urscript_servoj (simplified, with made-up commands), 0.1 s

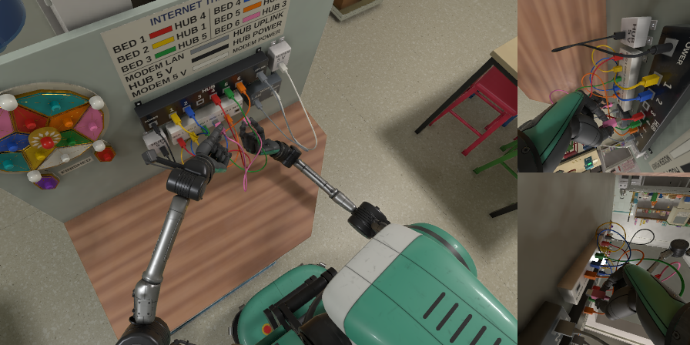R joints 39 11 -21 69 -20 54 -77, 659 -77 220, 55 5 83, -5 100 -2, 2, tips 16 36 124, 16 60 125, 7 45 63, -10 43 56, -22 41 51. L joints 104 50 -71 101 -82 59 -6, 605 52 360, 55 -84 -3, -4 -6 100, 2, tips 18 -34 125, 16 -56 125, 7 -45 62, -10 -43 56, -22 -42 51. Torso joints 193. Base. Camera 238 261 1099, 28 -29 -92, -55 -83 9
right: servoj([0.6759, 0.1923, -0.3642, 1.2046, -0.3510, 0.9425, -1.3411])
right: rq_move(250)
right: set_thumb([0.016, 0.036, 0.124])
right: set_index([0.016, 0.060, 0.125])
right: set_middle([0.007, 0.045, 0.063])
right: set_ring([-0.010, 0.043, 0.056])
right: set_little([-0.022, 0.041, 0.051])
left: servoj([1.8225, 0.8662, -1.2380, 1.7575, -1.4343, 1.0356, -0.1024])
left: rq_move(251)
left: set_thumb([0.018, -0.034, 0.125])
left: set_index([0.016, -0.056, 0.125])
left: set_middle([0.007, -0.045, 0.062])
left: set_ring([-0.010, -0.043, 0.056])
left: set_little([-0.022, -0.042, 0.051])
set_torso([0.193])
set_base([0.000, 0.000, 0.0000])

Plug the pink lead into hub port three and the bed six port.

right: servoj([0.6986, 0.1797, -0.3684, 1.1732, -0.3536, 0.9420, -1.3416])
right: rq_move(255)
right: set_thumb([0.020, 0.063, 0.112])
right: set_index([0.021, 0.032, 0.112])
right: set_little([-0.021, 0.041, 0.052])
left: servoj([1.7971, 0.8226, -1.2436, 1.6610, -1.4327, 1.0234, -0.1690])
left: rq_move(255)
left: set_thumb([0.019, -0.047, 0.121])
left: set_index([0.018, -0.042, 0.120])
left: set_middle([0.007, -0.045, 0.063])
left: set_ring([-0.010, -0.044, 0.055])
left: set_little([-0.021, -0.041, 0.051])
set_base([0.000, 0.000, -0.0001])
